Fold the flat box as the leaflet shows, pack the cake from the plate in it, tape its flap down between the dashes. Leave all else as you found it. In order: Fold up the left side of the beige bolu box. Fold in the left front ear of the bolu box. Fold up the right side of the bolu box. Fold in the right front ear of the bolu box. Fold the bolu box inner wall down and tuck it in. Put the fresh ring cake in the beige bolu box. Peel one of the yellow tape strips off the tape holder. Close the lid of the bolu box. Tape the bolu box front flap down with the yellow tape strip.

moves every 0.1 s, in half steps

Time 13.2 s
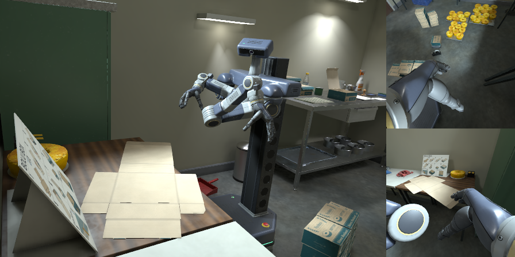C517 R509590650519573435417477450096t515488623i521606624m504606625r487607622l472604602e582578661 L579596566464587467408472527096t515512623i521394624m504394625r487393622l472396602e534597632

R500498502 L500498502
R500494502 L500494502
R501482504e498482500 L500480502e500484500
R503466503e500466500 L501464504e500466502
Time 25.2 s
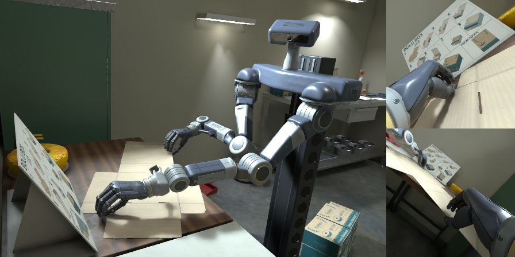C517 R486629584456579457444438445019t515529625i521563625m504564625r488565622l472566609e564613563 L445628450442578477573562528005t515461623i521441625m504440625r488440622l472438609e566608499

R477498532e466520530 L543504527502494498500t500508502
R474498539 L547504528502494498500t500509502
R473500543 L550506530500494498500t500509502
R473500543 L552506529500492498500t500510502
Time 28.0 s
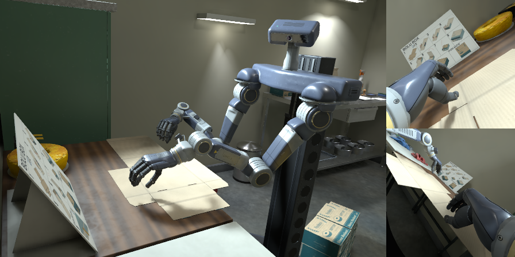C517 R479622601480582446471442424015t515532625i521562625m504562625r488563622l472565609e544629606 L466619481458590492583542537043t515482625i521424625m504424625r488424622l472421609e573620520

R522494472500488500500e519508512 L486496509507506494500t500506500i500495500m500495500r500494500l500495500
R524494470500490500500m500499500r500499500l500499500e524510513 L486496511506506492500t500503500i500497500m500497500r500497500l500497500
R525496468500492500500e529512512 L484494512507508494500t500506500i500494500m500494500r500494500l500495500
R527498465500494500500t500502500m500501500e535512510 L484494512509508494500t500503500i500497500m500497500r500497500l501497500
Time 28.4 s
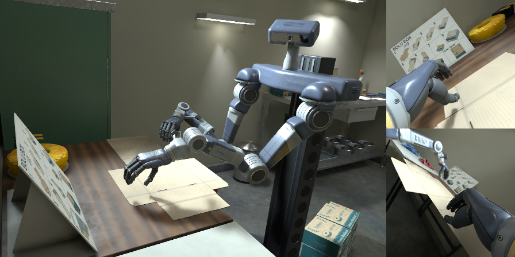C517 R484621594484582445477443421015t515532625i521561625m504561625r488562622l472564609e549631608 L462618483462592499587536535053t514487625i521419625m504418626r488418622l472416609e568616519

R528498461t500501500m500499500 L486496511509506494500t501506500i500494500m500494500r500494500l501497500
R529498456500498500500 L486496511507506494500t501503500i500497500m500497500r500497500l500497500
R532500454m500499500 L484496510507506494500t500506500i500494500m500494500r500494500l500497500
R532500454i500499500 L484494510508506492500t500504500m500497500r500497500l500497499
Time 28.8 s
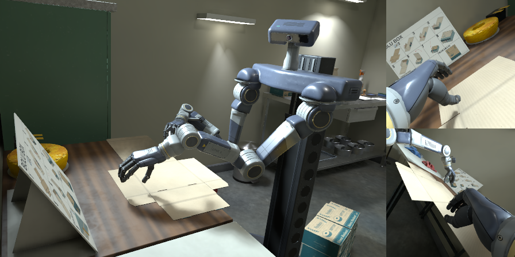C517 R490621585485582445479443421013t515533625i521561625m504561625r488562622l472564609e558634609 L459618486467594506590529532064t515493625i521413625m504413626r488413622l472411609e564611518

R532500454 L484494512509506494500t500506500i500494500m500494500r500494500l500495498
R532500454 L486496511507508494500m500496500
R533502456 L486496511507508494500t500506500i500495500m500494500r500494500l499493497
R531502456t500501500m500499500r500499500l500499500 L484494512507506494500i500496500l499494498
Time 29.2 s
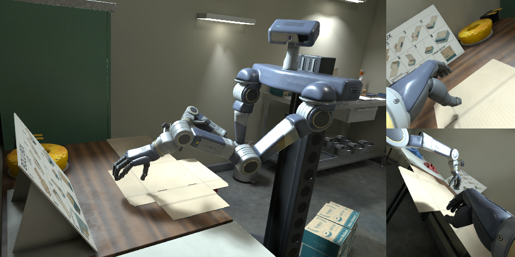C517 R496622575485582445479443421013t515533625i521561625m504561625r488562622l472564609e569635612 L455617489472595514593523529077t515499625i521407625m504407626r488406622l473408608e559606516

R530500454 L484496512507506494500t500505500i500495500m500495500r500495500l499493497
R532500454i500499500 L484496512509506494500t500504500i500496500m500496500r500496500l500493497
R532500454 L484496510509506494500t500505500i500495500m500495500r500495500l500494497
R532500454 L484496510507506494500t500504500i500496500m500496500r500496500l500495498
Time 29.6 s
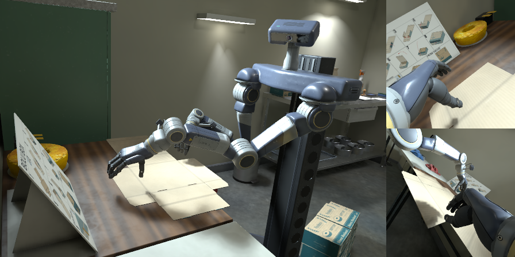C517 R503622565485582445479443421011t515534625i521560625m504560625r488561622l472563609e577635616 L451616492478595521595516526089t515505625i521401625m504401626r487400622l473401605e555599514

R533502456 L486496511507506494500t500504499i500496500m500495500r500495500l499496498
R533502456r500499500 L486496511507508494500t500504499i500496499m500495500r500495500l499496498
R532500454 L484496512507508494500t500504499i500497499m500495500r500496500l500497498
R529498456 L484494512507506494500l500498499
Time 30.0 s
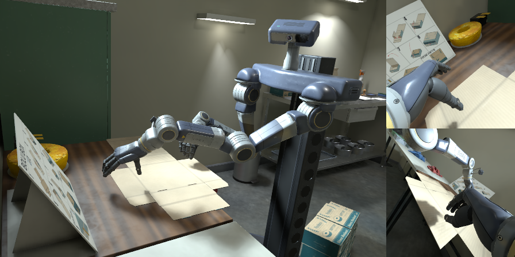C517 R509622555485582445479443421011t515534625i521560625m504560625r488560622l472563609e583634621 L448616495484595527597510521096t515511624i521397625m504395626r487394622l472397603e551592512

R519500475
R508500492 L500498502502500500500
hold
L502498502500500500500
hold
Li500497499
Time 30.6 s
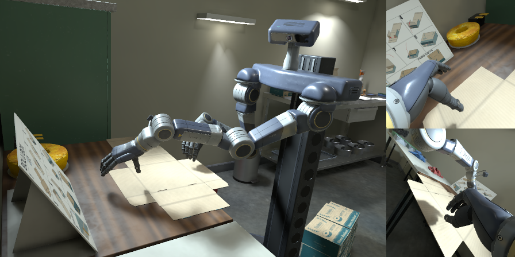C517 R511623551485582445479443421011t515534625i521560625m504560625r488560621l472563609e584634623 L447616496486595529598508520096t515512623i521396625m504393626r487394622l472396602e550588511

Lt518489503i500491496m500497499r500499500
Lt546463497i502480490m500485497r499492497l499498499
Lt559433480i504469479m500473492r498485494l496494496
L502498500t539414460i505468476m501465484r496471483l492487490
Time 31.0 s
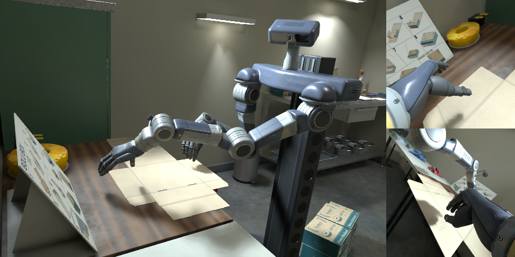C517 R511623551485582445479443421011t515534625i521560625m504560625r488560621l472563609e584634623 L447616496486595529598508520085t561479621i523379617m504378623r486386619l470394601e550589511

Lt498419454i504479482m501473484r496470479l491486487
Lt480449470i502491491m500482485r497479483l492487487
Lt483478488i501495495m500494494r499495496l496495495
Lt491493497i500504502m500502501r500503502
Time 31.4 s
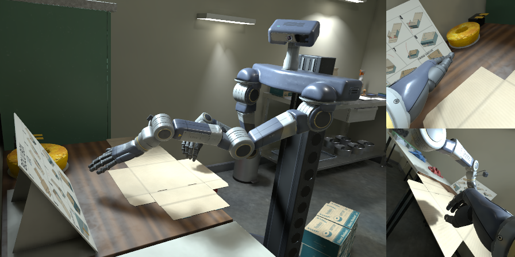C517 R511623551485582445479443421011t515534625i521560625m504560625r488560622l472563609e584634623 L447616495486595529598508520030t562400576i526360602m504349605r483357599l461379588e550588511

Lt498500501i498527512m500521513r501513509l500501501
Lt504504502i497550509m500544514r502533514l503517509
Lt504504503i497547500m500553504r503548506l506537510
Lt503503502i499531492m500542494r503547497l506545501
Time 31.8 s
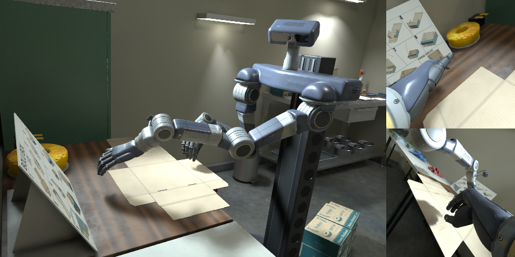C517 R511623551485582445479443421011t515534625i521560625m504560625r488560622l472563609e584634623 L447616495486595529598508520000t563402578i523407611m504393619r485392615l464399599e550588511

Lm500522493r502528493
Lt503502501m500508496
Lt502502501r500504498l501504497
R502502500 L502500502t501501500m500501499r500502498l501503497
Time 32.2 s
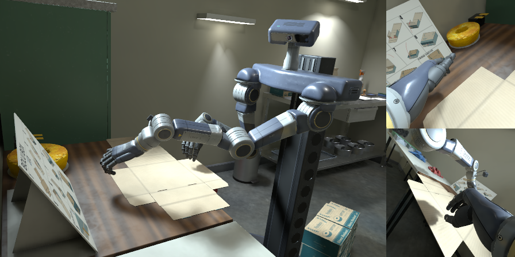C517 R511623551485582445479443421011t515534625i521560625m504560625r488560622l472563609e584634623 L447616495486595529598508520000t565404580i523419605m504415611r487420607l468429593e550588511

R503514497 L504516499
R505526495 L504534499l500501499
R503528495500502500500 L504542499
R502526500 L504542499
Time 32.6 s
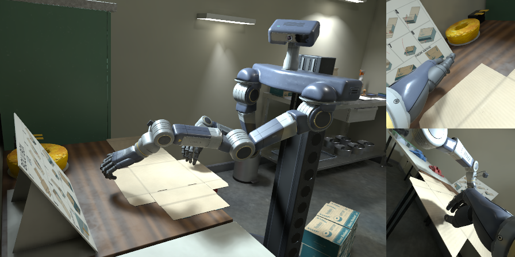C517 R512627550485582445478443421011t515534625i521560625m504560625r488560621l472563609e587633625 L447622495486595529598508520000t565404580i523419605m504416611r487421606l469431591e551591511

R502522500 L504540499
R502520500 L504538501500502500500
R502512500 L513534505
L523524511
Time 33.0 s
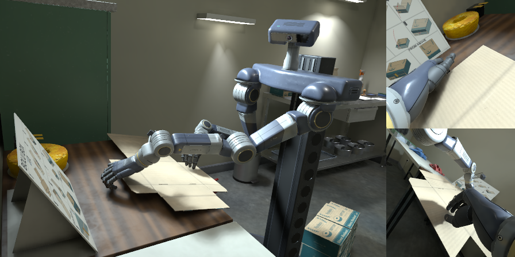C517 R512631550485582445478443421010t515534625i521560625m504560625r488560621l472563609e588632626 L448630496487595529598508519000t565404580i523419605m504416611r487421606l469431591e553594511

L531514518
R500496500 L535504521
R497476497 L525500513
R488456491 L510498506
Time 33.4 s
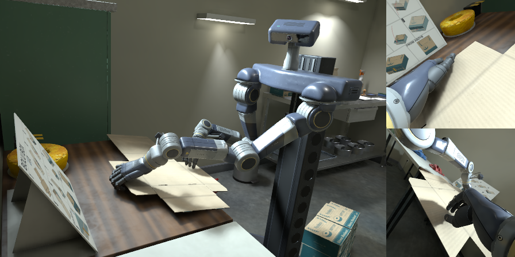C517 R511629550485582445478443421010t515534625i521560625m504560625r488560621l472563609e587633625 L454632499486595529598508519000t565404580i523419605m504416611r487421606l469431591e557603515

R469458474
R449472458
R436484445
R431490440
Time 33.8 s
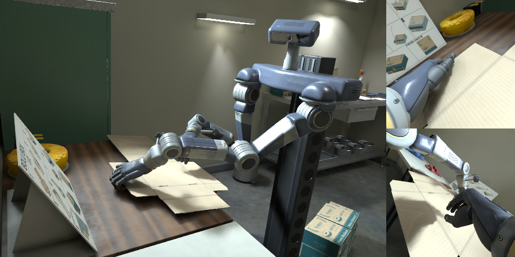C517 R501623542485582445478443421011t515534625i521560625m504560625r488560621l472563609e573635615 L454632499487595529598508519000t565404580i523419605m504416611r487421606l469431591e557602515

R433494441
R441498448
R459510464
R477522479
